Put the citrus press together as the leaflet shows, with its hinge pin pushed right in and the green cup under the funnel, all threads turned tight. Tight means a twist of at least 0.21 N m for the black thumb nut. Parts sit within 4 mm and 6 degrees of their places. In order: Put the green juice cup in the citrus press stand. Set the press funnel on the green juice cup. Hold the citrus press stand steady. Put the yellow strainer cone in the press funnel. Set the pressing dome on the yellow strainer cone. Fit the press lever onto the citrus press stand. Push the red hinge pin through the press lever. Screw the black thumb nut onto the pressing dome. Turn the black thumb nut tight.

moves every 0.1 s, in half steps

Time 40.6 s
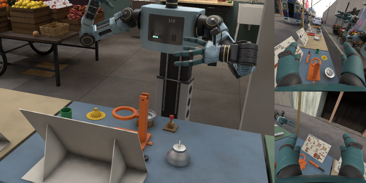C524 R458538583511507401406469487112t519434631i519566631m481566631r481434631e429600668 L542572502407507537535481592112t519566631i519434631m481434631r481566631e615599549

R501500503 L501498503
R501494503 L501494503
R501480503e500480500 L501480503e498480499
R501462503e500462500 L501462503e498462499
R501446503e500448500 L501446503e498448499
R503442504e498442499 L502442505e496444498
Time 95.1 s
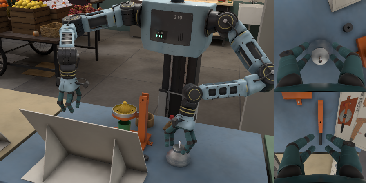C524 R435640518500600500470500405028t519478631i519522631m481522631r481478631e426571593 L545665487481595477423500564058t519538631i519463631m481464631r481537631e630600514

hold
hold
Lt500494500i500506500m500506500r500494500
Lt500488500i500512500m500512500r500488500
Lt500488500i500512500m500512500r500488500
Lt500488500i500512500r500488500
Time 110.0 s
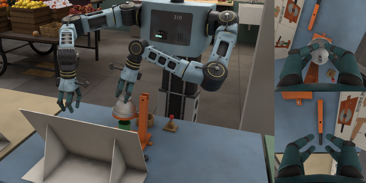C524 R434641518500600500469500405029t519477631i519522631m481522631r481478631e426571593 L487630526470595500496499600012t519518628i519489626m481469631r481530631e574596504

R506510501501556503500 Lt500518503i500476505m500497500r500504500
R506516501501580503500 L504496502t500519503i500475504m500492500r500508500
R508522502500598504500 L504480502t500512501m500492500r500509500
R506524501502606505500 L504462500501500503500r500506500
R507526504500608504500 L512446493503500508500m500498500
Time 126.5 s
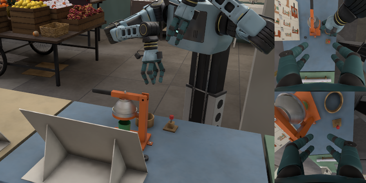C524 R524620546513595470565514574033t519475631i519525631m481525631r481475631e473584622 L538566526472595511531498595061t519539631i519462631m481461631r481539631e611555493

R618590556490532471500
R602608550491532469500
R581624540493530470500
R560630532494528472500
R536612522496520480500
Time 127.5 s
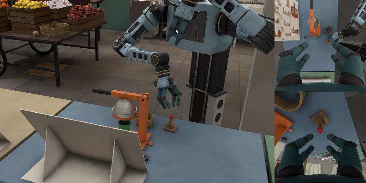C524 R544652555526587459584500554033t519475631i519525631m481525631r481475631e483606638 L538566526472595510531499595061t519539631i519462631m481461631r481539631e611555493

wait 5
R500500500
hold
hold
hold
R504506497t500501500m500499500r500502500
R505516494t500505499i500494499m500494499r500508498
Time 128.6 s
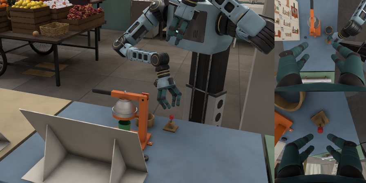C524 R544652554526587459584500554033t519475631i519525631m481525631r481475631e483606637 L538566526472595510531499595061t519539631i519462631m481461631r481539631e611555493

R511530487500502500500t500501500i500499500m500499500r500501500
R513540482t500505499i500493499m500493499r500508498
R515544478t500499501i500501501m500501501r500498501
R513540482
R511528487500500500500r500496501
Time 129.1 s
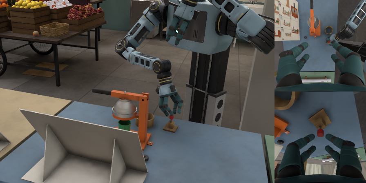C524 R547660550526587459584500554027t519478631i519522631m481522631r481479631e487609634 L538566526472595510531499595061t519539631i519462631m481461631r481539631e611555493

R505516494t500499500i500501500
R503508499
hold
hold
hold
Rt500506500i500495500m500494500r500506500
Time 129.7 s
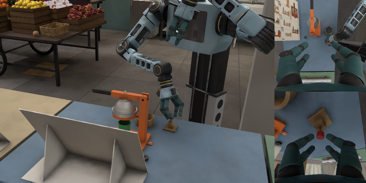C524 R547663549526588459584500554029t519477631i519523631m481523631r481477631e488610633 L538566526472595510531499595061t519539631i519462631m481461631r481539631e611555493

hold
Rt500506500i500495500m500494500r500506500
Rt500504500i500495500m500495500r500505500
Rt500503499i500497499m500496499r500504499
Rt500506498i500492497m500492497r500508497
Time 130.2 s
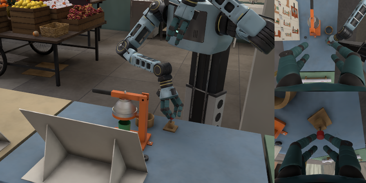C524 R547663549526587459584500554017t519484631i519517631m481515631r481485631e488610633 L538566526472595510531499595061t519539631i519462631m481461631r481539631e611555493

Rt500508496i500487495m500488495r500512495
Rt500508497r500510496
R501496503
R501482503
R501462503
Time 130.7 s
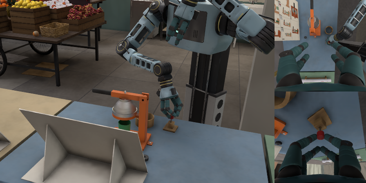C524 R547662549526587459584500554014t519486630i519516631m481507628r481493628e488610633 L538566526472595510531499595061t519539631i519462631m481461631r481539631e611555493

R499442502494498499500
R496424498486492497500
R488408488469484496500e463470522
R480396477451476496500e455464538
R469388467435472497500e452460548
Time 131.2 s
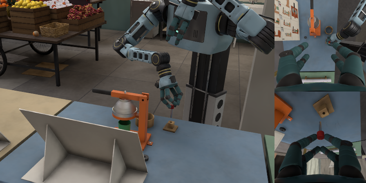C524 R546645547531580448580507559014t519486630i519516631m481507628r481493628e483605636 L538566526472595511531499595061t519539631i519462631m481461631r481539631e611555493

R461386461429472499500
R456388458427474504500
R451390458424478509500
R444392464422482518500
R435396473425488526500
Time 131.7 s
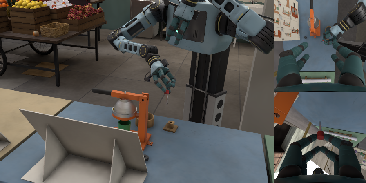C524 R537621537540547421567543560014t519486630i519516631m481507628r481493628e475598646 L538566526472595511531499595061t519539631i519462631m481461631r481539631e611555493

R429412494430492534500
R429434518438496541500e500490578
R434472548446498551500e520508599
R447508567452502561500e543524612
R468546574458504575500e566542610
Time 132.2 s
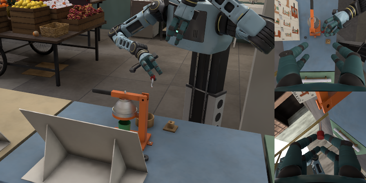C524 R522609541534521408543583535014t519486630i519516631m481507628r481493628e476596663 L538566526472595511531498595061t519539631i519462631m481461631r481539631e611555493

R489574568464504587500e592556599 L503498504
R509592549473504596500e611570577
R517596529480502599500e624576552
R519584503488502597500e616574519
R512566481493500588500e597564492
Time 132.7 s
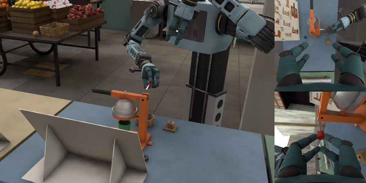C524 R522626550519520404480597516014t519486630i519516631m481507628r481493628e497610678 L538566527472595510531499595061t519539631i519462631m481461631r481539631e611555493

R502540465496500563500e567550473
R494518462499500538500e539534466
R495506473e518520473
Re507508486
hold
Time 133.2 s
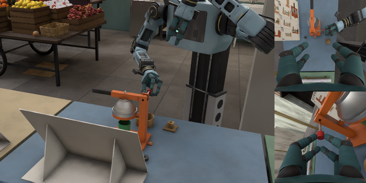C524 R522631543513523404452587515014t519486630i519516631m481507628r481493628e506617673 L538566526472595510531499595061t519539631i519462631m481461631r481539631e611555493

Ri500487495
hold
hold
hold
R500498500500498500500
R498496499503494499500e482496491
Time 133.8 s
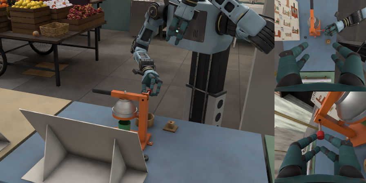C524 R522631544513524404452587515014t519486630i519516631m481507628r481493628e506617673 L538566526472595510531499595061t519539631i519462631m481461631r481539631e611555493

R497496496505494498500
R496496494504494500500
R497498492e493502488
R497498492e501504489
R498498495e508506493
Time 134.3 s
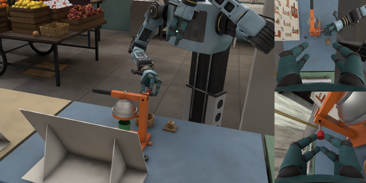C524 R521631542516526405452587515014t519486630i519516631m481507628r481493628e504617670 L538566526472595510531499595061t519539631i519462631m481461631r481539631e611555493

R500498496500500500500e508506493
R500498496e510506494
R500500496e510506494
R500500496e510506494
R498500495e510506494
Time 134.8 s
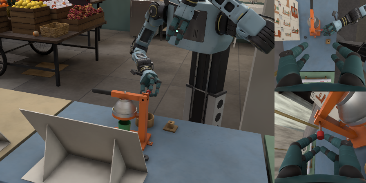C524 R520631540517526405452587515014t519486630i519516631m481507628r481493628e506618669 L538566526472595510531499595061t519539631i519462631m481461631r481539631e611555493

Re508506493
R498498495
hold
R498498495
R498498495
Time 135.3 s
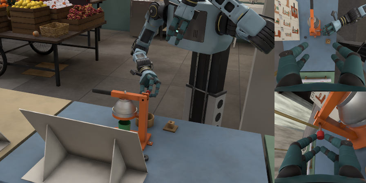C524 R520631539516526405452587516014t519486630i519516631m481507628r481493628e507619668 L538566526472595510531499595061t519539631i519462631m481461631r481539631e611555493

R497498492
R498498490
R497500487
R497500487
R497498487
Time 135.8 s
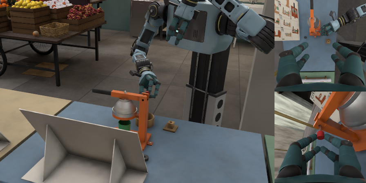C524 R519631536517526405452587515014t519486630i519516631m481507628r481493628e506619665 L538566526472595510531499595061t519539631i519462631m481461631r481539631e611555493

R496498489
R496498489
R496500489
R497500487
R497498487
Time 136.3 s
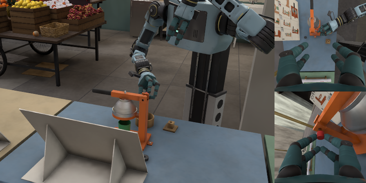C524 R518631533516526405452587515014t519486630i519516631m481507628r481493628e505620662 L538566526472595510531499595061t519539631i519462631m481461631r481539631e611555493

R496498489
R496498489
R498500490
R497500492
R499500493
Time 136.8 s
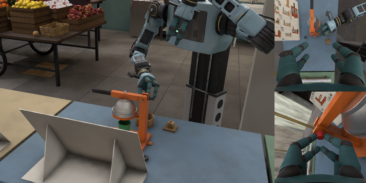C524 R517631531516526405452587515014t519486630i519516631m481507628r481493628e505620660 L538566526472595510531499595061t519539631i519462631m481461631r481539631e611555493

R498498495
hold
R497498496
hold
R500500500
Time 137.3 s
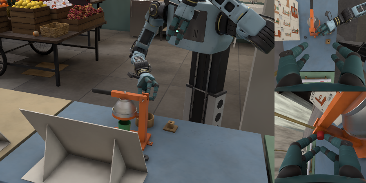C524 R517631530516526405452587516014t518486630i519516630m481507628r481493628e505620659 L538565527472595510531499595061t519539631i519462631m481461631r481539631e611555493

hold
hold
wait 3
R500498500t500506499 L500502500500498500500
Rt500503499i500494498m500498499r500501499 L496510494501490498500
Rt500500499i500501500m500501500r500499500 L489526486504478495500
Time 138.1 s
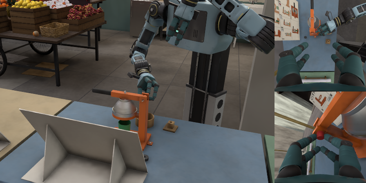C524 R517631530516526405452587516015t518485631i519516630m481507628r481493628e505620659 L538566526472596510529498596061t519539631i519462631m481461631r481539631e611555493

Rt500498500i500503500m500503500r500498500 L477552469509458491500
R501498503t500496500i500504500m500505500r500496500 L467576455513442486500
R505500516t500492500i500508500m500511501r500489501 L459596442516428486500
R507500535t500491500i500506500m500512502r500487502 L457606439515420483500
R506498556t500495500i500503500m500511502r500489502 L457610439514416485500
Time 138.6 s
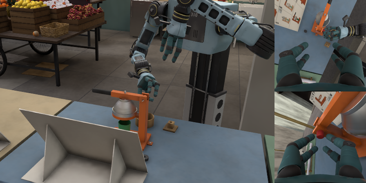C524 R518631532516526405452586516030t518477631i519524631m481516629r481484629e505620661 L531582516478597509487488598061t519539631i519462631m481461631r481539631e610560493

R497496570m500507502r500493502 L456612440512414484500
R470496565 L458612441510414485500
R444496550m500502501r500497501 L458614444509414487500
R429496541 L461618443507412486500
R431498542m500501500 L462620446506412487500
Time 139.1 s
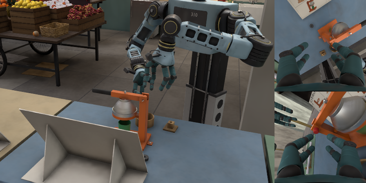C524 R511630544516526405452587516032t518476631i519524631m481523631r481476631e498612673 L522607503485599507430485570061t519539631i519462631m481461631r481539631e604568494

R441500567m500501500 L468620451504412487500
R451502590 L475622456504412488500
R465502590 L479624461502410487500
R476502571 L482626464501410489500
R490500539 L485628468499410488500
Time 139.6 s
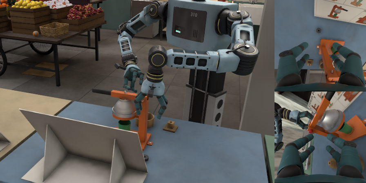C524 R500631560516526405452586516032t518476631i519524631m481524631r481476631e485593685 L515633493493600504401493511061t519539631i519462631m481461631r481539631e596577497

R497500516 L487628471498410490500
L491626478498412490500
L495620484497418492500
L497598492496440494500
L501570498495464497500
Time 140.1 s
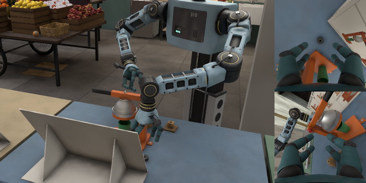C524 R499631562516526405452587516032t518476631i519524631m481524631r481476631e483590686 L513659488500600502412501452061t519539631i519462631m481461631r481539631e586587504

L502540501496484500500
hold
hold
hold
hold
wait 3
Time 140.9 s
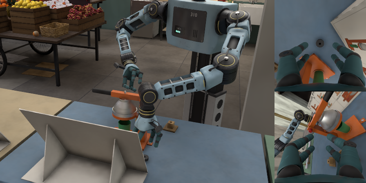C524 R499631562516526405452587515032t518476631i519524631m481524631r481476631e483590686 L513664488500600500416500446061t519539631i519462631m481461631r481539631e585589506

hold
R506498501 L503498499
R507498499
hold
hold
hold
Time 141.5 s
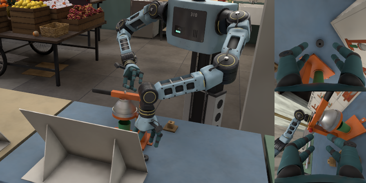C524 R500631561516526405452587515032t518476631i519524631m481524631r481476631e484591686 L513664488500600500416500446061t519539631i519462631m481461631r481539631e585589506

hold
L504510502t500488500i500511500m500512500r500488500
L504522502
L504542502t500497500i500503500m500503500r500497500
L501554503t500493498i500513497m500512497r500488497
L503558504t500498500i500503500m500503500r500496500
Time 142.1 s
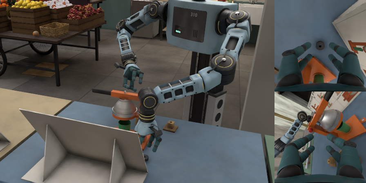C524 R500631561516526405452587515032t518476631i519524631m481524631r481476631e484591686 L513670488500600500416500446042t519529631i519471631m481471631r481530631e583591508

L503554504t500492499i500512498m500512498r500488498
L504538502t500501501i500498501m500498501r500501501
L502524501
hold
hold
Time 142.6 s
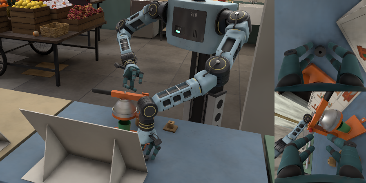C524 R500631561516526405452587515032t518476631i519524631m481524631r481476631e484591686 L513679488500600500416500446036t519527631i519474631m481474631r481526631e580593511

Li500499500m500499500
Lr500501500
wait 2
Lt500488500i500512500m500512500r500488500
hold
Lt500487500i500513500m500512500r500487500
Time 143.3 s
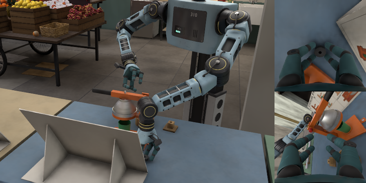C524 R500631561516526405452587515032t518476631i519524631m481524631r481476631e484591686 L513679488500600500416500446018t519517631i519483631m481482631r481517631e580593511

Lt500496499i500506498m500506498r500494498
Lt500488495i500518492m500518493r500482492
Lt500496498i500505498m500505498r500495498
Lt500490496i500514494m500514494r500486494
Lt500484492i500524487m500522488r500477488
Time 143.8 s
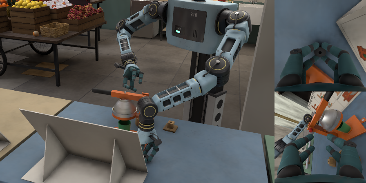C524 R500631561516526405452587515032t518476631i519524631m481524631r481476631e484591686 L513679488500600500416500446003t519510629i519491629m481492628r481507628e580593511

L502490501502496501500t500487495i500521490m500517492r500482492
L502474501502492501500t500493497i500514493m500512494r500487494
L498444499502478501500t499496499i500510496m500508497r500490496
L490410497501458503500t499497499i500508497m500505498r500491496
L479382497503438504500t499498500i500507497m500504499r500493497
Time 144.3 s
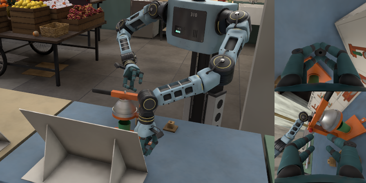C524 R500631561517526405452587515032t518476631i519524631m481524631r481476631e484591686 L512668488499600500425499433000t520506628i519493629m481495628r481507629e583591508

L470366497505426504500t499498500i500507498m500504499r500493498
L462360501505422503500t499499500i500505498m500503499r500495498
L457360510506420501500t499500500i500503499m500501500r500496499
L455362524506418501500t499502500i500502499m500500501r500498499
L456368541507418499500t499502501i500501500m500499501r500499500
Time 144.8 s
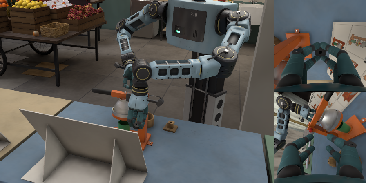C524 R500631561517526405452587515032t518476631i519524631m481524631r481476631e484591686 L503639490496600502474501403000t520507629i519493630m481494629r481508630e581582504

L458376558505418498500t499502501i500499500m500498501r500501500
L461384574504418495500t499502501m500497500
L464394591503416495500t499503501i500498501m500496501r500501500
L468404605503416495500
L471420613500416496500i500498501
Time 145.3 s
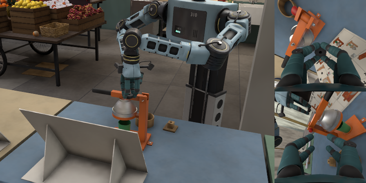C524 R500631561517526405452587515032t518476631i519524631m481524631r481476631e484591686 L495616507497600502535503406000t520508630i519492630m481493629r481508630e573575506

L476436617500418496500r500502501
L479466606500426496500i500498501m500496502
L485498584500438496500t499503501
L493526555500454496500
L498542528501470498500
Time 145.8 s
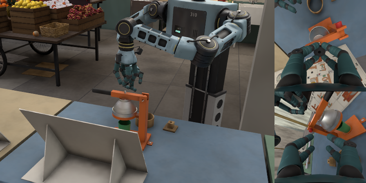C524 R500631562516526405452587515032t518476631i519524631m481524631r481476631e484591686 L491613526500600500574500433004t519510630i519490631m481490631r481510631e565575513

L502538510i500499500
L504524502
hold
L504502502500500500500m500499500
hold
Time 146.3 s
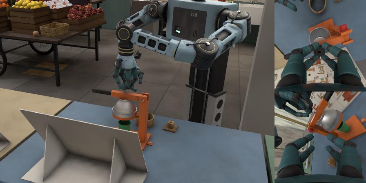C524 R500631562516526405452587515032t518476631i519524631m481524631r481476631e484591686 L491618527500600500577500436004t519511630i519490631m481490631r481510631e565578514

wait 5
L504498500
hold
hold
L505500498
L505502498501500498500
L506504496
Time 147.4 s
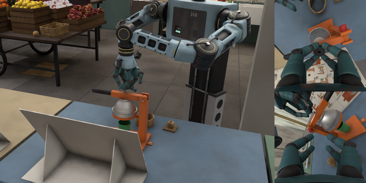C524 R500631562516526405452587515032t518476631i519524631m481524631r481476631e484591686 L491618526500600500577500436004t519511630i519490631m481489631r481510631e565578514

L506506496504500497500
L506508496
L505510498
L504512500
L503512499
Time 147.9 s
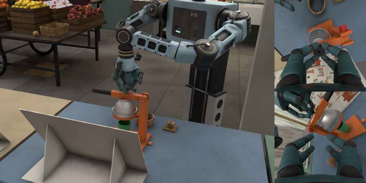C524 R500631562516526405452587515032t518476631i519524631m481524631r481476631e484591686 L492620526501600502577500436004t519511630i519490631m481489631r481510631e566578514

L503510499
hold
Li500501500
Lt500499500m500501500r500499500
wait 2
L502502501500548500500
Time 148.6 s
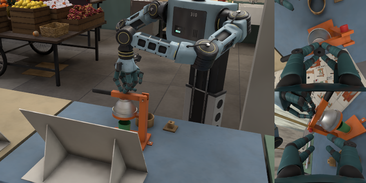C524 R500631562516526405452587515032t518476631i519524631m481524631r481476631e484591686 L492621526501600502577500436004t519510631i519490631m481490630r481510631e566579514

L500504500502594501500
L500504500502632501500m500499501r500500499
L502506501501642503500m500498501
L502506501501646503500t499500500i500499500
L504504500501646503500
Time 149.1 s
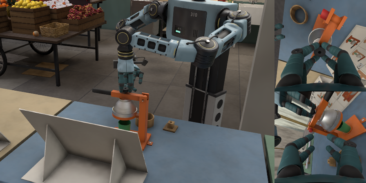C524 R500631562517526405452587515032t518476631i519524631m481524631r481476631e484591686 L491621526501600501503501400004t519511631i519490631m481492630r481511630e565576513

L504504500502646501500i500499500
L504504500502646501500
L504504500502646501500m500498501r500499500
L504504500504646502500t500499500i500501500m500499501r500498500
L505504498504646502500m500499500
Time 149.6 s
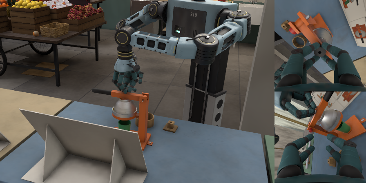C524 R500631562516526405452587515032t518476631i519524631m481524631r481476631e484591686 L491621526502600501413502450004t518511631i519491630m481492630r481510630e565572512

L505504498504646502500
L505504498503646504500i500499501r500499500
L505504498503646504500m500498501
L505504498503646504500
L505504498501646503500e498496499
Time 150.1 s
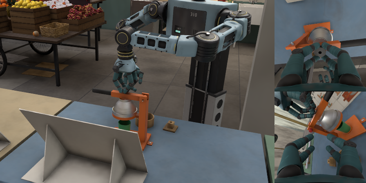C524 R500631562516526405452587515032t518476631i519524631m481524631r481476631e484591686 L491621527502600502415500553003t519511631i519492630m481492629r481511631e565570511

L504504497502646501500i500498501m500497501
L504504497504646502500t500500499r500499500
L504504497504646502500
L504504497504646502500
L504504497503646504500t500498500i500499500m500499501r500498499
